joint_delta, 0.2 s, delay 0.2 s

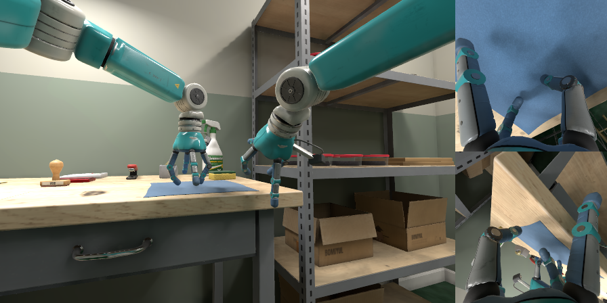R joints 116 8 -96 52 99 -36 -60, 607 194 950, 51 53 -68, -70 71 2, 44, tips 0 -29 123, 93 0 112, 0 28 123, -94 0 110. L joints 121 63 -125 75 -56 72 -21, 569 375 923, 6 5 -100, 74 -67 1, 44, tips 0 29 123, 96 0 109, 0 -28 123, -96 0 109. Torso joints 309. Camera 157 42 975, 88 47 5, 47 -88 0

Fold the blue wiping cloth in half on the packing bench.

R499499500498501500499501t500500500i503500497m500500500r498500498 L489497499503497487508500i500500500m500500500r500500500
